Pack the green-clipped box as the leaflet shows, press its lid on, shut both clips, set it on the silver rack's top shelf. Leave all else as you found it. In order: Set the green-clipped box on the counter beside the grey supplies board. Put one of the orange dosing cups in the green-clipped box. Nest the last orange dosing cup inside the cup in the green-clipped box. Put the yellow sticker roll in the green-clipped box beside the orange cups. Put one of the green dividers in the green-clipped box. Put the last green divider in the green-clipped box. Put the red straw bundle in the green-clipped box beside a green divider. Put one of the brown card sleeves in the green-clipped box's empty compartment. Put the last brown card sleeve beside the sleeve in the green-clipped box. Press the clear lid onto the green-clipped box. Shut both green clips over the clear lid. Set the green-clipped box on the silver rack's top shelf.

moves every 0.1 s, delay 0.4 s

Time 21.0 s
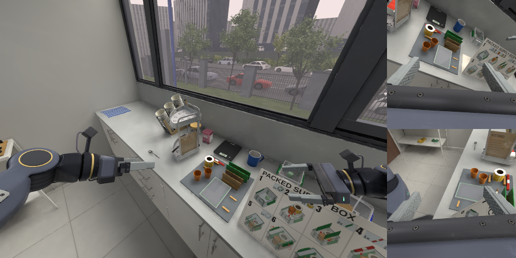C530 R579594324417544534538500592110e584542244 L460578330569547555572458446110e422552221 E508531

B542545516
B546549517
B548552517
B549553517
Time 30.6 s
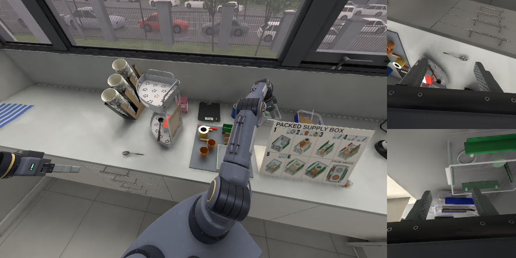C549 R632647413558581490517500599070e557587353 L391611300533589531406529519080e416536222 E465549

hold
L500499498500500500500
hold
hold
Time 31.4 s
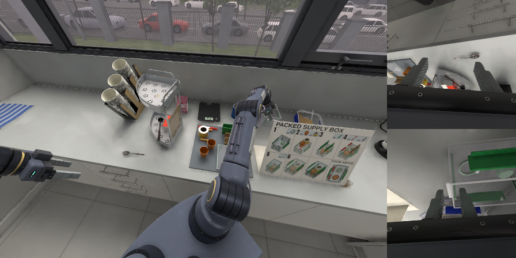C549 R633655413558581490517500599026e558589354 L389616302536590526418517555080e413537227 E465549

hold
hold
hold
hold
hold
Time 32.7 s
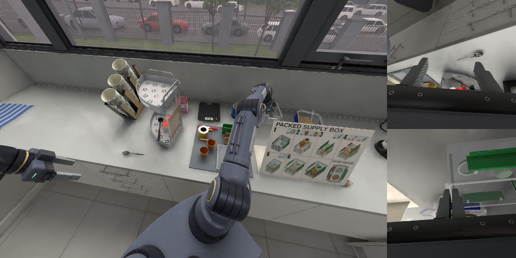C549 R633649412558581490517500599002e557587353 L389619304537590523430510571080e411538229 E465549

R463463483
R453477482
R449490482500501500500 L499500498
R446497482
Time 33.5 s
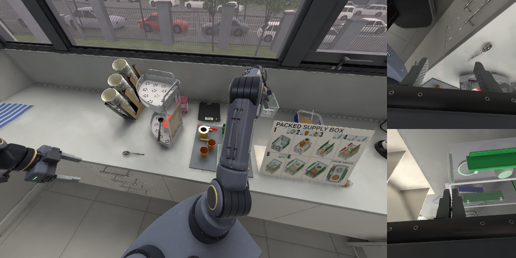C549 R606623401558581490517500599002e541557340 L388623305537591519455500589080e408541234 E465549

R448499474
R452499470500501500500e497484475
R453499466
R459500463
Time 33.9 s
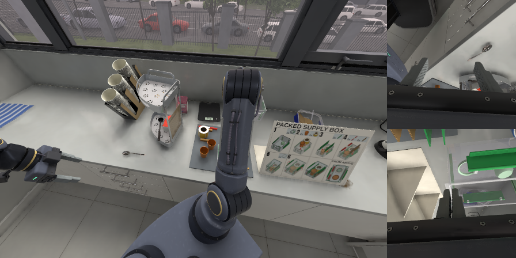C549 R584622394558581490517500598002e533547330 L388623305537591519455500589080e408541234 E465549

R461501460
R464501457
R467501454
R469502452
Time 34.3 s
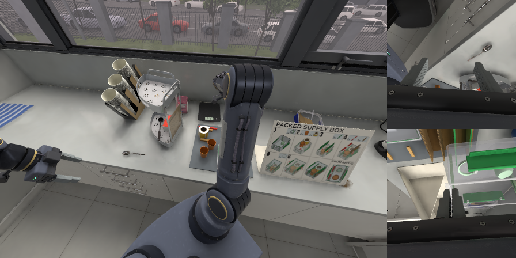C549 R565622381558581489518500598002e531540319 L388623305537591519455500589080e408541234 E465549

R470502452
R471501453500501500500
R470501453
R470502452
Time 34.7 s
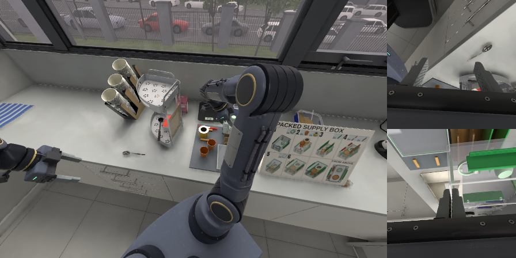C549 R550623364558581490518500598002e536535307 L388623305537591519455500589080e408541234 E465549

R469502451499501501500
R467502453
R465502456
R460503461500501500500
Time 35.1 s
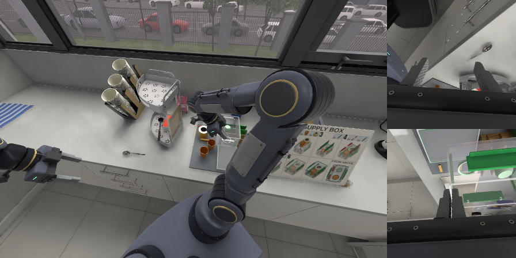C549 R536624342558581490518500598002e546534299 L388623305537591519455500589080e408541234 E465549

R455504467
R449505476
R446506484
R444507493
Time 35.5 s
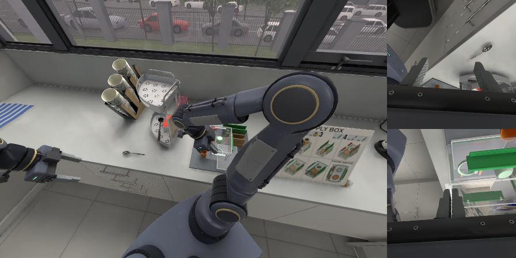C549 R524625326558581489518500598002e546534298 L388623305537591519455500589080e408541234 E465549

R443508499
R442508502e440508500
R444509503e438511491
R450516504e438515483
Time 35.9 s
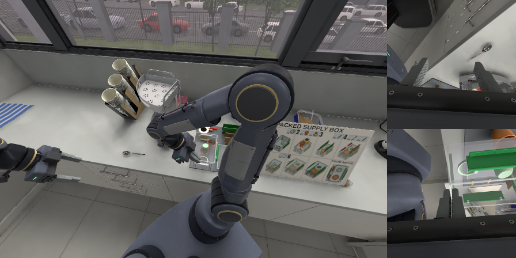C549 R504627317558581489519500598002e530532300 L388623305537591519455500589080e408541234 E465549

R458523503e440519480
R475526502e454517483
R490524501e469513488
R500516501e484508494
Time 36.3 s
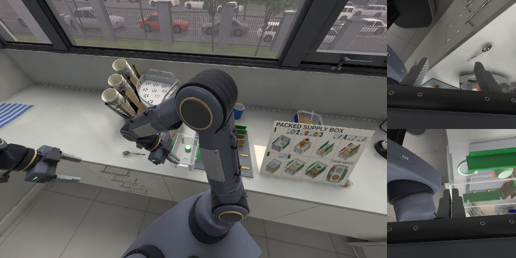C549 R481631318558581488519500598002e507535299 L388623305537591519455500589080e408541234 E465549

hold
hold
hold
hold
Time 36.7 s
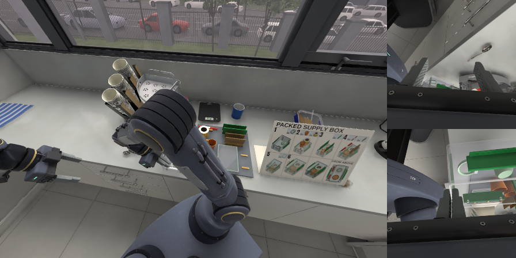C549 R473642319558581488519500598002e487542292 L388623305537591519455500589080e408541234 E465549

hold
R502499501 L502499501
hold
R502500501
L502499500
hold
R501501500
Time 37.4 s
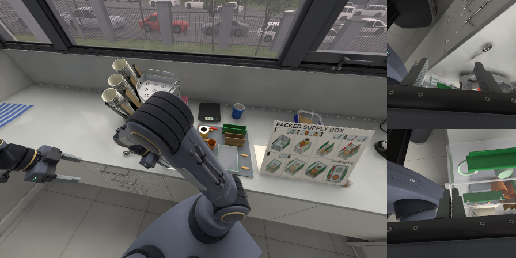C549 R473642319558581488519500598002e487542292 L388623305538591519455500589080e408541234 E465549

R501510502e488507497
R500521503501501500500e479512495
R500524504e478514497 L501499499
R500521503
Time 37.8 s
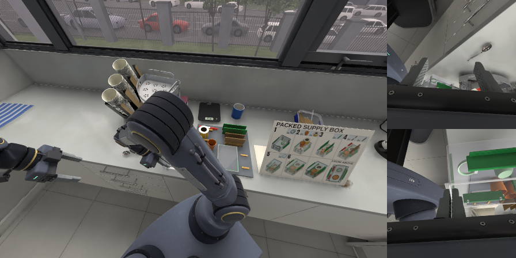C549 R473642319558581488519501598002e487542292 L388623306538591519455500589080e408541234 E465549

R500517502
R501512500
R501506500
hold
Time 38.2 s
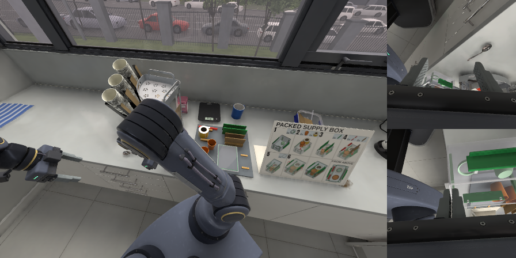C549 R473649321558581488520500598002e481546291 L389623306538591519455500589080e408541234 E465549

hold
hold
R501499500500500500540
R501499499500500500540
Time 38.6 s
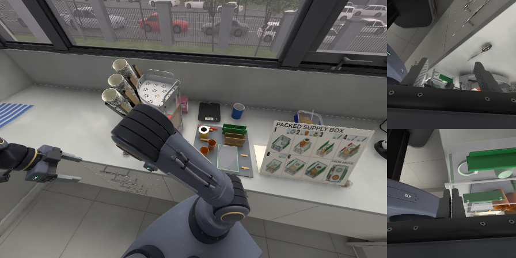C549 R472655321558581488520500598002e477549292 L389623306538591519455500589080e408541234 E465549

R501500499500500500540
R501500499500500500540
R502500500500500500540
R502499500500500500528
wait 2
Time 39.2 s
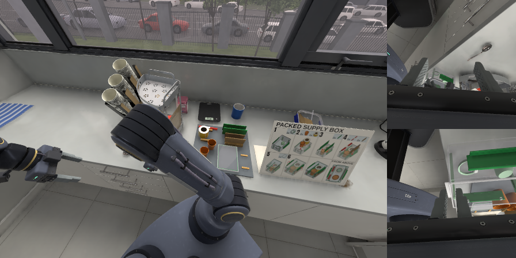C549 R472655321558581488520500598022e477549292 L389623306538591519455500589080e408541234 E465549

R501493500 L502502498
R501480500 L503508495500498500500
R500472501499494501500 L503511494
R499471503498484502500 L503511494500497500500
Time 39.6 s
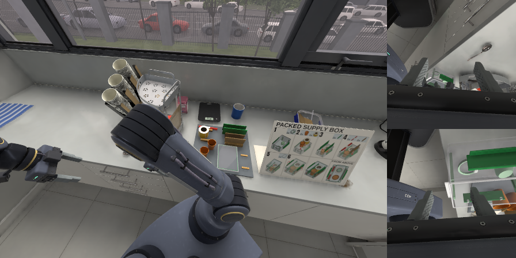C549 R472655321558581488520500598064e477549292 L389623306538591519455500589080e408541234 E465549

R499478506497475502500 L503507495
R498486508496470502500 L502503497
R497493508496469502500
R496497508496469502500
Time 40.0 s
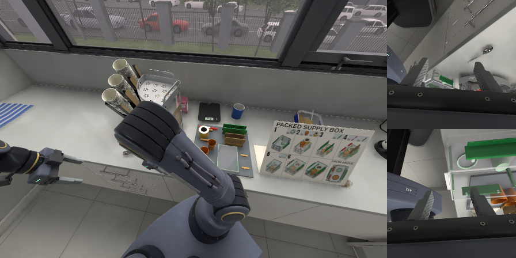C549 R472647322557581491515501599064e483544290 L389626304537591520453500588080e408541233 E465549

R496498508496469502500
R496498508496468503500
R496499507496469503500
R496500507496469503500
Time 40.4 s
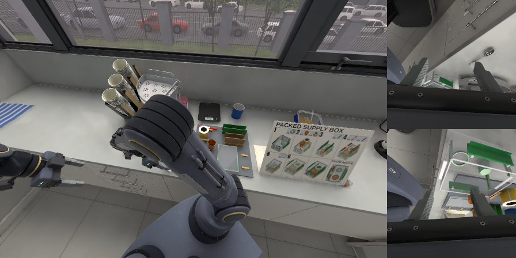C549 R471642324555583508478506597064e488541288 L389628303537591520452500588080e408541233 E465549

R495500507495469503500
R494500506495469503500
R494500506496468503500
R494501506496468503500
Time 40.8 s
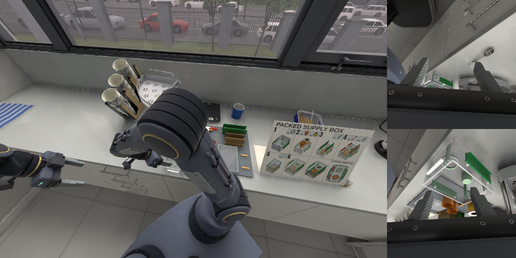C549 R469641328545586526438509578064e495538288 L389628303537591520452500588080e408541233 E465549

R495501506496469503500
R494501505496469503500
R494501504496469502500
R494501503496469502500
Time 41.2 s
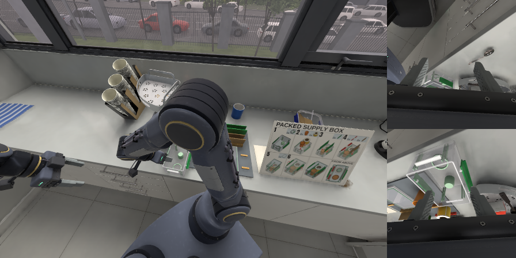C549 R466641330527589536410510542064e503535290 L389628303537591520452500588080e408541233 E465549

R494501503496469503500
R495501503495468503500
R496500503496471503500
R496500502497475502500
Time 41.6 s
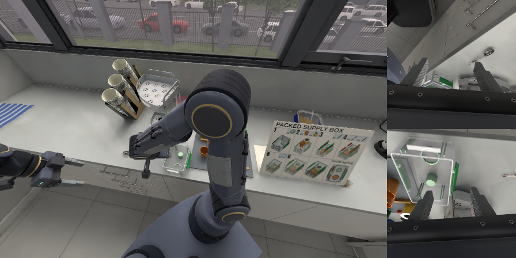C549 R463642333507592539400508497064e512533294 L389627303537591520452500588080e408541233 E465549

R496500501497481502500
R498500500498488501500
R500499500499493501500
hold
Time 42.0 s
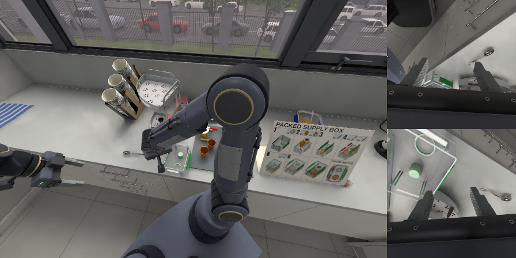C549 R460642334485594530413502451064e523533301 L389627303537591520452500588080e408541233 E465549

hold
R500500499
hold
B500500497
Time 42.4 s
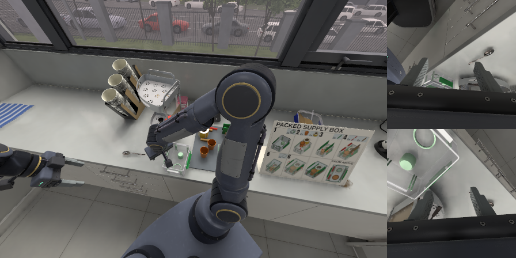C549 R459643335480595525421500438064e525533303 L389628303537591520452500588080e408541233 E465549

B499501487
B498502473
B497503458
B496504446
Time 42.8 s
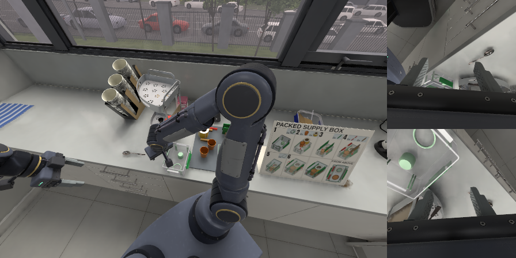C549 R459643335480595525422500438064e525533303 L389627303537591520452500588080e408541233 E465549

B495504436
B495505427
B495505424
B495506422
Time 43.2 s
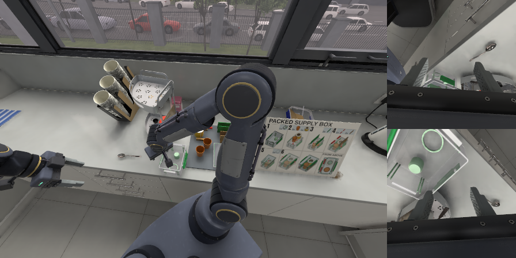C549 R459643335480595525422500438064e525533303 L389627303537591520452500588080e408541233 E465549

B494505425
B495505430
B496504438
B496504448
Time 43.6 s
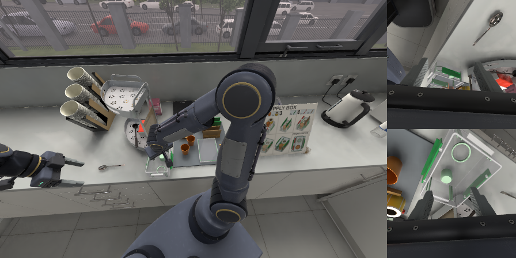C549 R459643335480595525422500438064e525533303 L389627303537591520452500588080e408541233 E465549

B497503460
B498502475
B500500490
hold
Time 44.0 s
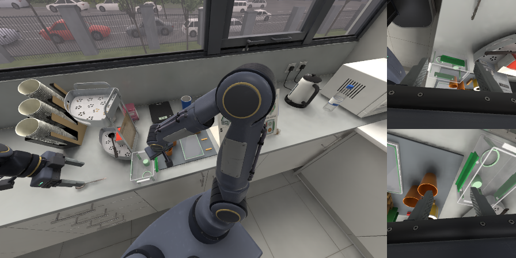C549 R459643335480595525422500438064e525533303 L389627303537591520452500588080e408541233 E465549

hold
hold
R500500501
R497504509
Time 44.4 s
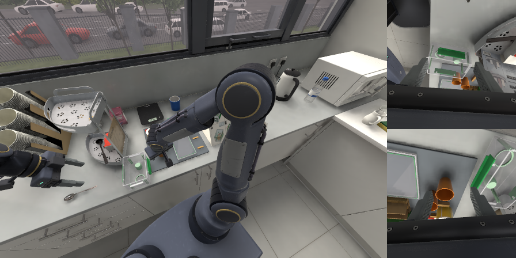C549 R459643335480595525422500438064e525533303 L389627303537591520452500588080e408541233 E465549

R493510519
R489515530
R487520536
R489526532
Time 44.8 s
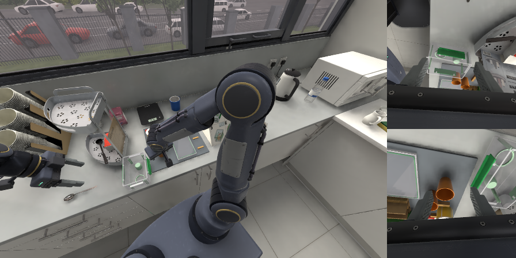C549 R458643335480595525422500438064e524534304 L389627303537591520452500588080e408541233 E465549

R492530522
R496528510
R500522502
R501512499
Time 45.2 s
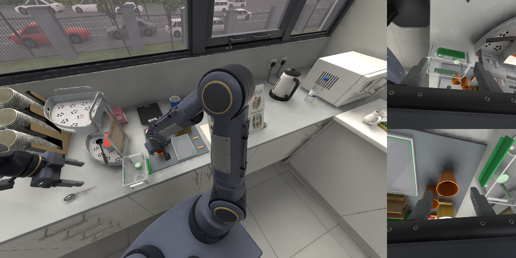C549 R454649346480595525422500438064e516537310 L389628303537591520452500588080e408541233 E465549

R501505499
hold
hold
R501499499500500500482
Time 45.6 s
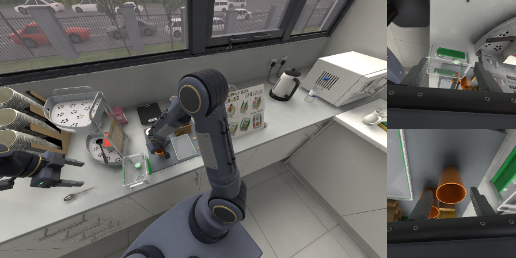C549 R452660352480595525422500438064e506542315 L389628303537591520452500588080e408541233 E465549

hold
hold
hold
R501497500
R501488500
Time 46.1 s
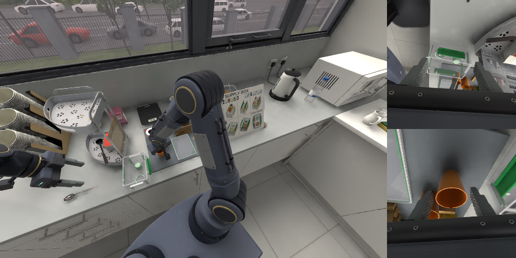C549 R452662352480595525422500438064e504542315 L389627303537591520452500588080e408541233 E465549

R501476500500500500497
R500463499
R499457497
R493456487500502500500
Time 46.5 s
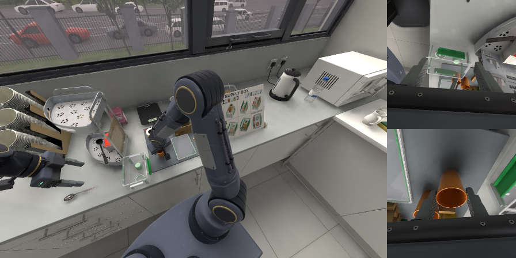C549 R452661352480595525422500438049e506542315 L389628303537591520452500588080e408541233 E465549

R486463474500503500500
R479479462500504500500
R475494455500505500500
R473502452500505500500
